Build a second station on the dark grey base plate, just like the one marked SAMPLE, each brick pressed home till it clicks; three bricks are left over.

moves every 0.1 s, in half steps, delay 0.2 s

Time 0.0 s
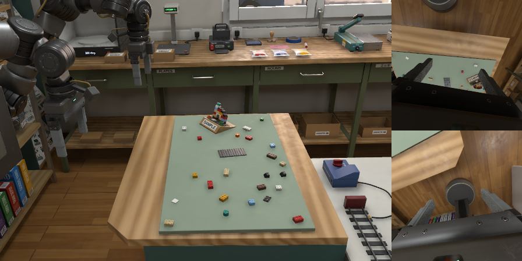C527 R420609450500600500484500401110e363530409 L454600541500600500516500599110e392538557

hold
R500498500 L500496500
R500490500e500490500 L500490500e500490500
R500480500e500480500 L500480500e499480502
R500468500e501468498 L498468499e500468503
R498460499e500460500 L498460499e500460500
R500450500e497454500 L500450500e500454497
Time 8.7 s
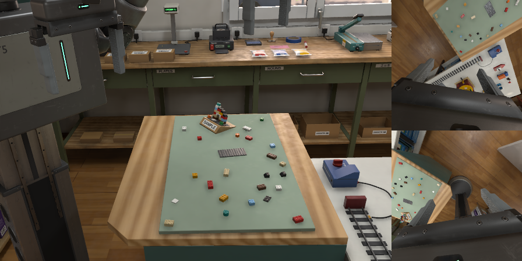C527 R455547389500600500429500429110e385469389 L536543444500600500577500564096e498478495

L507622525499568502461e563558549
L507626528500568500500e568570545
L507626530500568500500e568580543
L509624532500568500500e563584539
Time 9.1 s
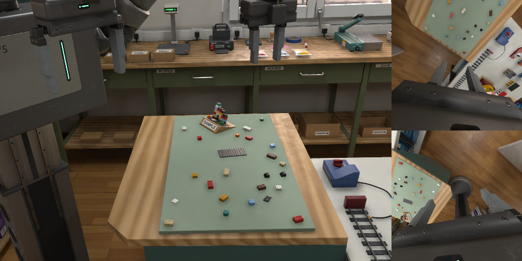C527 R455547389500600500429500429110e385469389 L537563448500600500596500528039e508486504

L508624533498568499500e557588537
L509622534498566499500e551588535
L509622539500568500500e545590533
L510624540500568500500e542594531
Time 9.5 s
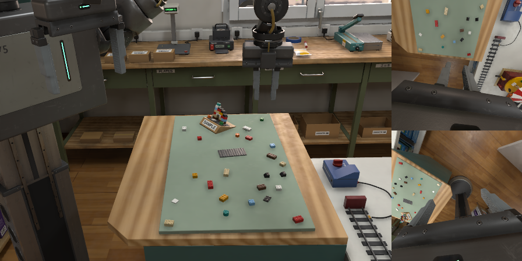C527 R455547389500600500429500429110e385469389 L539587454500600500598500481028e521502511

L510622540500568500500e537600535
L510620540500568500500e529596534
L510624544500568500500e523600532
L511628546498568499500e517598537
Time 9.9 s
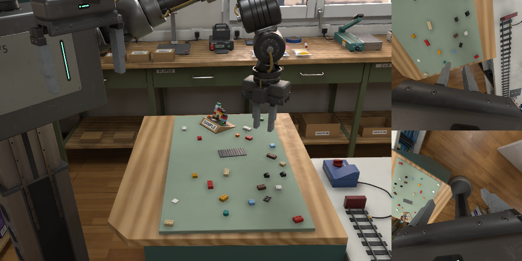C527 R455547389500600500429500429110e385469389 L541612461500600500580500440028e529520517

L511630543498562499500e512594531
L510628537498552499500e507590520
L507616528500538500500
L504600518498526499500
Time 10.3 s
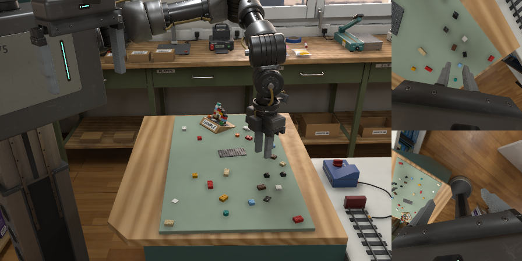C527 R455547389500600500429500429110e385469389 L543637470500600500545500411028e533540523

L502572507e501552498
L500544503e500536500
L500520500e500520500
L500506500e500504500
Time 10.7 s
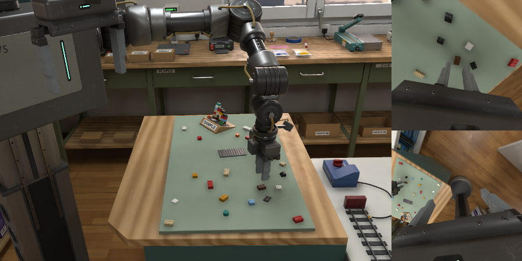C527 R455547389500600500429500429110e385469389 L545658474500600500526500404028e534554523

L498502499500500500500e500504500
hold
L500500500
hold
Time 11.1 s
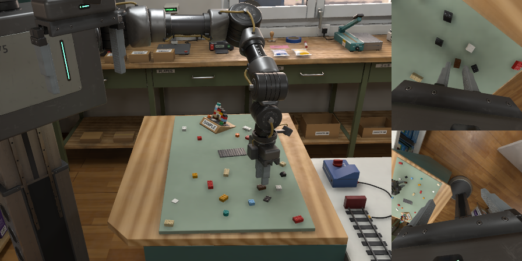C527 R455547389500600500429500429110e385469389 L545660474500600500526500404028e534555523

hold
L498508499
L497516498500498500500
L498522496
L500522497
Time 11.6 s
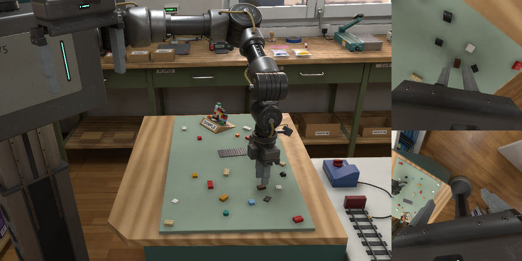C527 R455547389500600500429500429110e385469389 L545660474500600500527500404028e534555523

L498520499
L498518499
L500510500
L500506500500500500479
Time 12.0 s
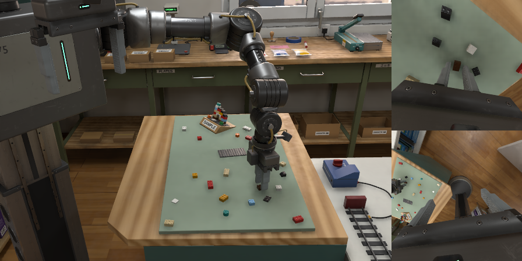C527 R455547389500600500429500429110e385469389 L544665474500600500527500404028e534558522

hold
hold
hold
hold
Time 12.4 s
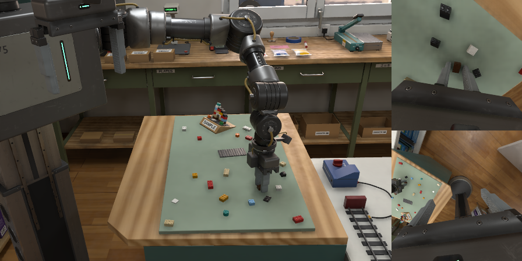C527 R455547389500600500429500429110e385469389 L544666474500600500527500404026e534559521

hold
L499498502
L498488503
L497476508
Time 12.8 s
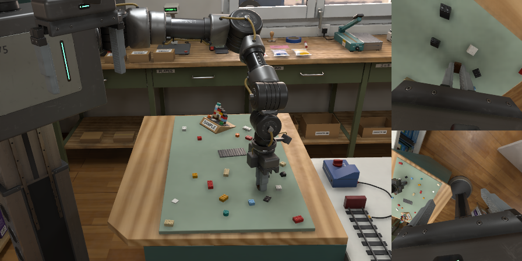C527 R455547389500600500429500429110e385469389 L544666474500600500527500404015e534559521

L495462524500502500500
L492458544500504500500
L485460574500508500500
L482470596500510500500
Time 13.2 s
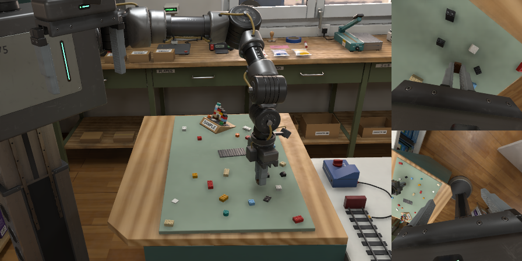C527 R455547389500600500429500429110e385469389 L544661477500600500527500404015e533557524

L478484618502512501500
L476494627502512501500
L474504630500512500500
L475508625500512500500
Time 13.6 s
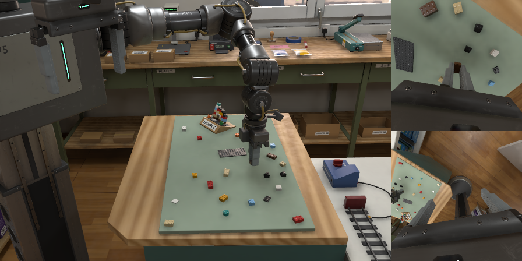C527 R455547389500600500429500429110e385469389 L540656496500600500520500402015e529553543

L478516611500512500500
L483522590500510500500
L488526560
L493524537501502498500
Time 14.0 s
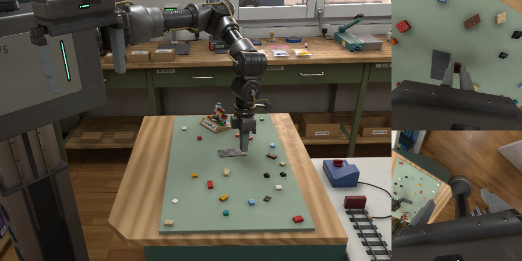C527 R455547389500600500429500429110e385469389 L536658519500600500512500401015e517555565

L498518516
L499512504
L500508500
hold
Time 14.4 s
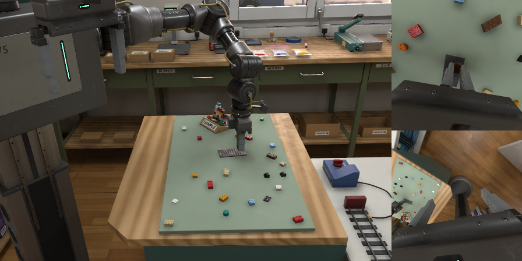C527 R455547389500600500429500429110e385469389 L535662526500600500510500401015e513556570

hold
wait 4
L498504499
L497508498499498502500
L495512496
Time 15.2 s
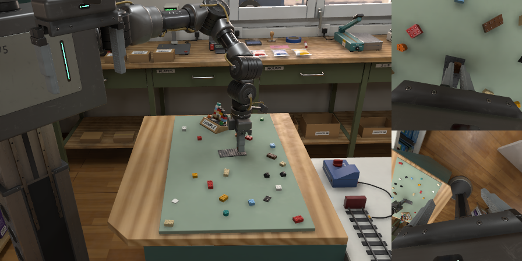C527 R455547389500600500429500429110e385469389 L535663526500600500510500401015e513556570

L498512496500498500500
L501506498
L504502501
L502502501
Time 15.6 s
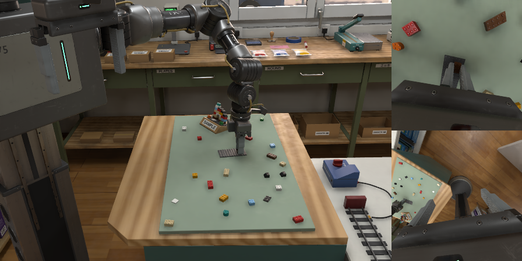C527 R455547389500600500429500429110e385469389 L534665526500600500511500401015e514556569

L496502502
L499502502
L503502502
L500502503
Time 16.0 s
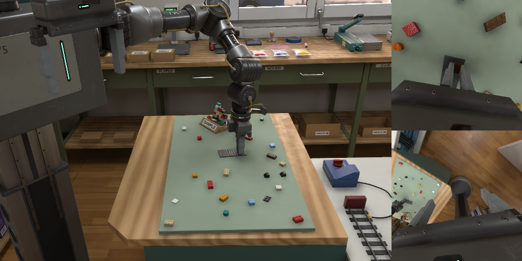C527 R455547389500600500429500429110e385469389 L534665526500600500511500401015e514556569

L496504502
L496510499
L498516499500500503500
L498526499
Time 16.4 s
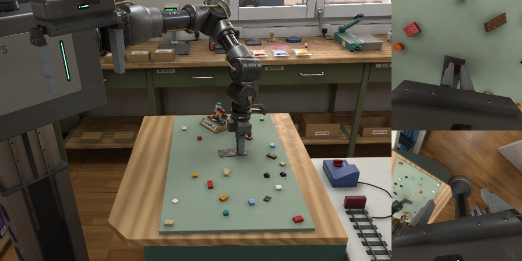C527 R455547389500600500429500429110e385469389 L535665526500600500511500401015e514556569

L498532499499500502500
L498532499499500502500
L498532499498500506500
hold
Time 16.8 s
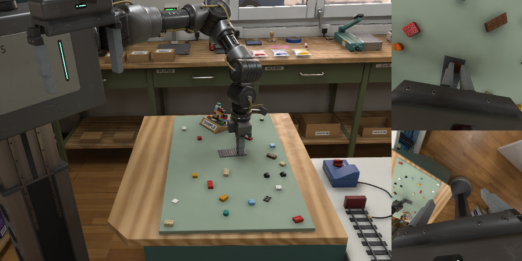C527 R454547389500600500429500429110e385469389 L535665526501600501512501401015e515556568

L498532499
hold
hold
hold
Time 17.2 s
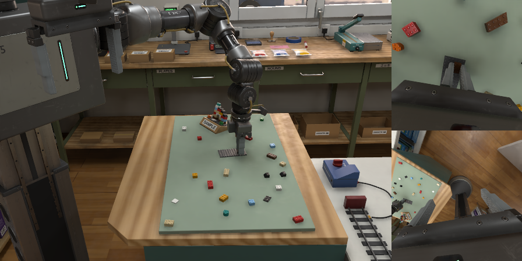C527 R454547389500600500430500429110e386469389 L535665526500600500512500401015e515557568

L498516499499500502500
L498502499500500500515
L498500499500500500507
hold
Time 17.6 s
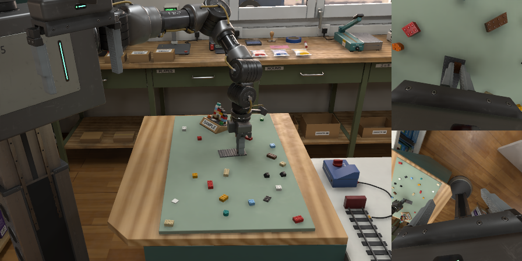C527 R454547389500600500429500429110e385469389 L535665526500600500512500401015e515557568

L498500499
hold
hold
L502498501
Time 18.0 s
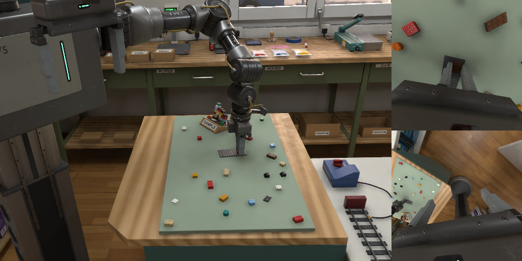C527 R455547389500600500429500429110e385469389 L534665526500600501512501401022e515557568

L500484500
L501470498500502500506
L507468498500508500500
L516476495500518500500
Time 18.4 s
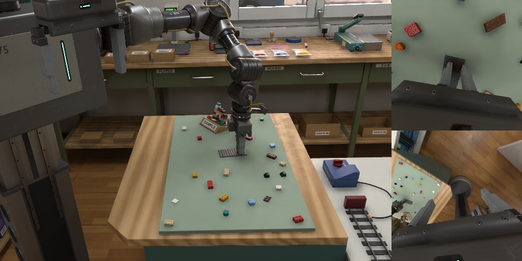C527 R455547389500600500429500429110e385469389 L535663526500600500511500401022e514556569

L537488487500536500500
L556496482500552500500
L577502477500572500500
L586504474500584500500
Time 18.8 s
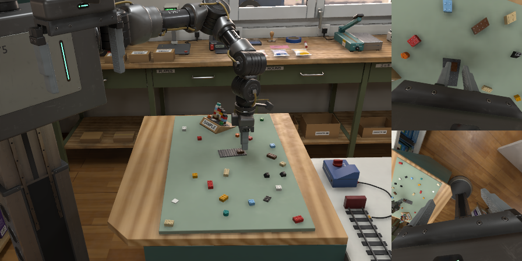C527 R455547389500600500429500429110e385469389 L539659524500600500495500400028e514555569

L582506473500580500500
L569508477500566500500
L549508484500548500500
L532506491500532497500
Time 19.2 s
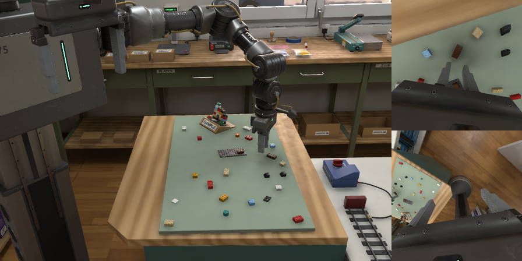C527 R455547389500600500429500429110e385469389 L555660520499600500446500416028e521556559

hold
L503502500
L500502500500500500500
L500500500
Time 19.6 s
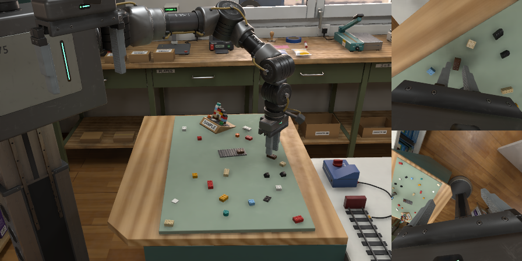C527 R455547389500600500429500429110e385469389 L561661518500600500431500428028e524557553

hold
hold
hold
L497508500
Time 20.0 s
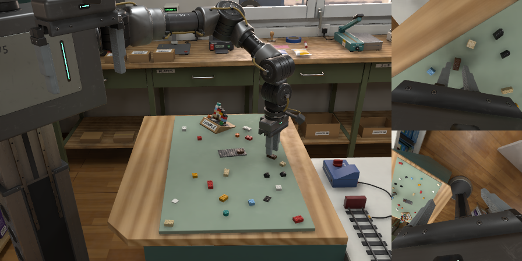C527 R455547389500600500429500429110e385469389 L561661518500600500431500428028e524557553

L497516500500498500500
L500522500
L501518498500498500500
L500514500
L498506499500500500479
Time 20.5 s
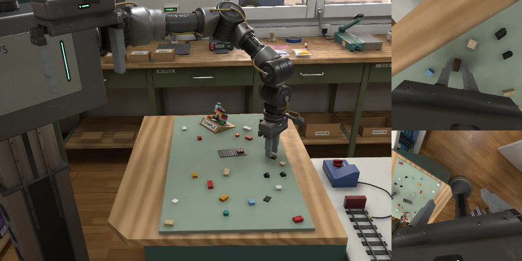C527 R455547389500600500429500429110e385469389 L561664518500600500431500427028e525558552

L500502500
hold
hold
L498498499
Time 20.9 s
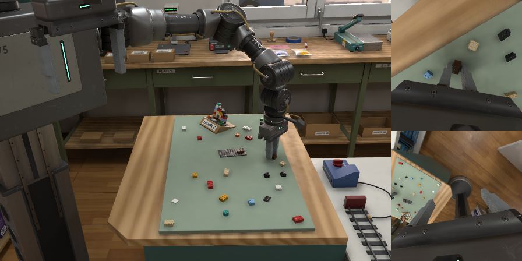C527 R455547389500600500429500429110e385469389 L561666518500600500432500427016e525559551

L497486500500498500500
L492472501500494500500
L478460503500484500500
L457456508500472500500
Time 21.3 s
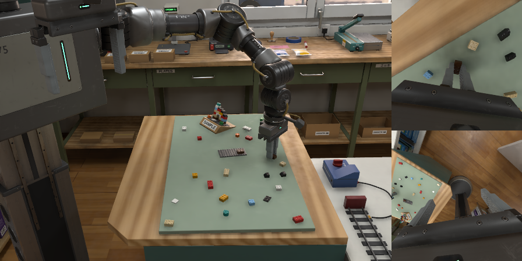C527 R455547389500600500429500429110e385469389 L560665518500600500432500427015e525558551

L432462512500454500500
L408476517500440500500
L391490519499430502500
L387500521499426502500
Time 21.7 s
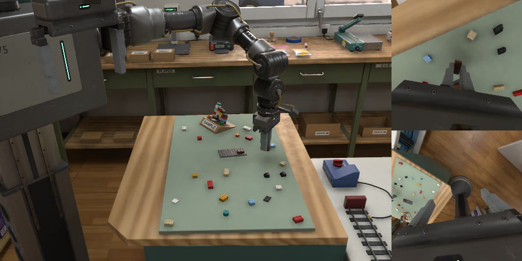C527 R455547389500600500429500429110e385469389 L553657519500600500446500416015e521556560

L399510520500432503500
L414520516500442503500
L441528509499460502500
L462530507500476500500
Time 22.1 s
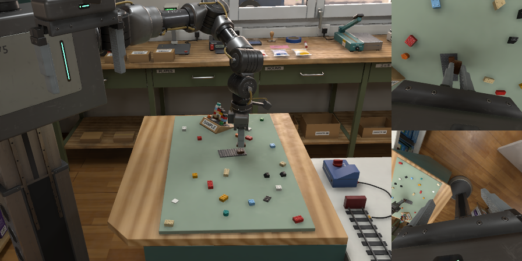C527 R455547389500600500429500429110e385469389 L532657523501600500491500400015e512555571

L483524503500490500500
L493518500
L500512500
hold
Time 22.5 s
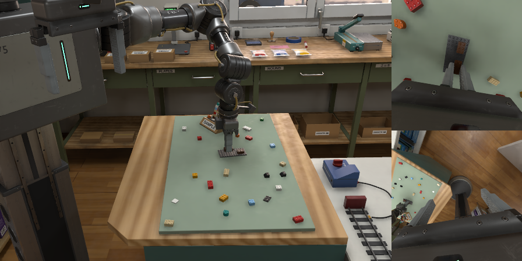C527 R455547389500600500429500429110e385469389 L524662525500600500510500401015e511556573

L500502500
hold
hold
hold
hold
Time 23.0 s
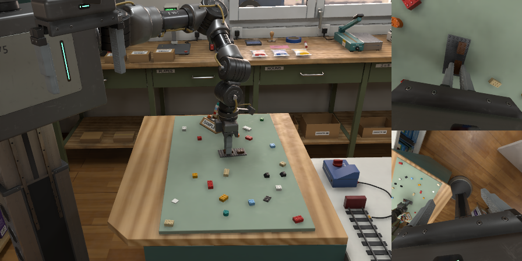C527 R455547389500600500429500429110e385469389 L524664525500600500510500401015e512556572

L500506500500498500500
L501512498
L497508498
L494502498
L498502499
L506502502
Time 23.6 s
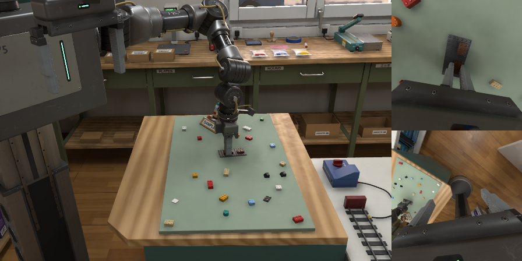C527 R455547389500600500429500429110e385469389 L524665525500600500511500401015e512557571

L500502503
L496502502
L498502503
L503502502
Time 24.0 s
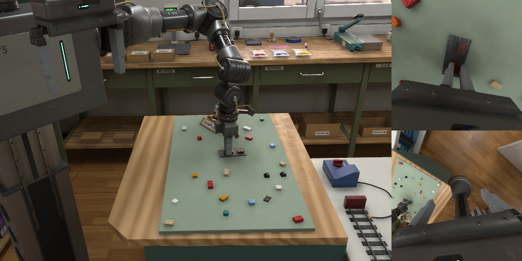C527 R455547389500600500429500429110e385469389 L524665525500600500511500401015e512557571

L504508501
L501514498
L500520497
L498526499
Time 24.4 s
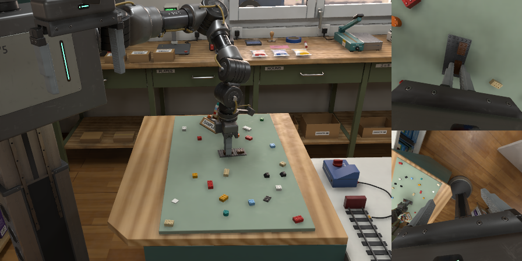C527 R454547389500600500429500429110e385469389 L523665525500600500511500401015e512557572

L500526500499500504500
L500524500498500506500
hold
L500524500499500504500
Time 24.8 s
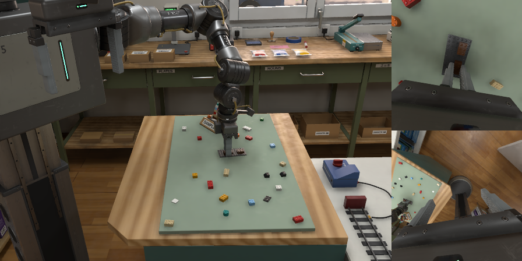C527 R454547389500600500429500429110e385469389 L523665525500600500511500401015e512557571

hold
hold
L500512500500500500500
L500502500500500500515
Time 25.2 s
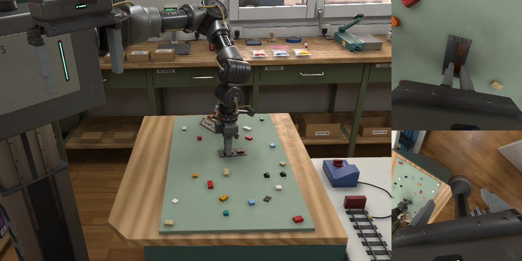C527 R454547389500600500429500429110e385469389 L523665525499600500511500401015e513557571

L500500500500500500507
hold
hold
L498494499
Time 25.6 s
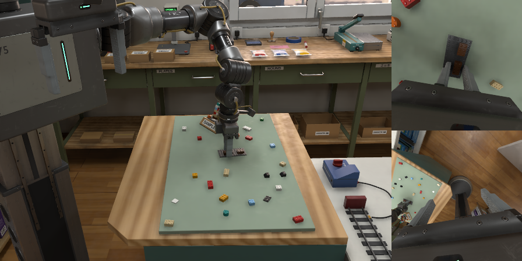C527 R455547389500600500429500429110e385469389 L524665525499600500511500401022e512557571

L498474496
L497452490500500500506
L492450474500502500500
L484462454500504500500
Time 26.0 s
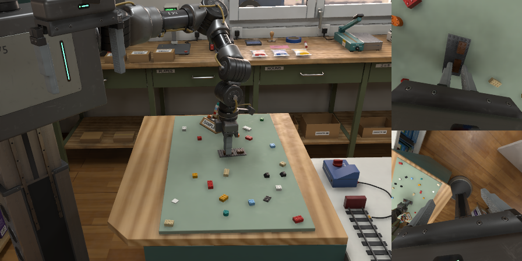C527 R455547389500600500429500429110e385469389 L523662525499600500511500401022e512556572

L474480424500508500500e548500446
L466492401500510500500
L459498380501512498500
L449502370502512501500
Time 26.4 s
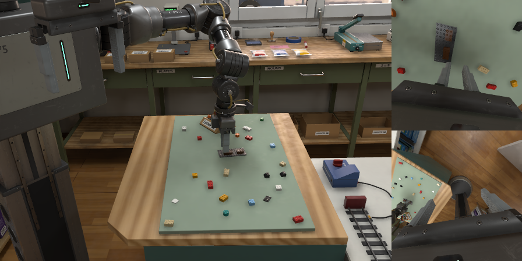C527 R455547389500600500429500429110e385469389 L520656514500600500508500400028e514556569

L441500367500512500500
L437500369500512500500e558512331
L432502370500512500500e545512324
L431506372499512502500e525516322
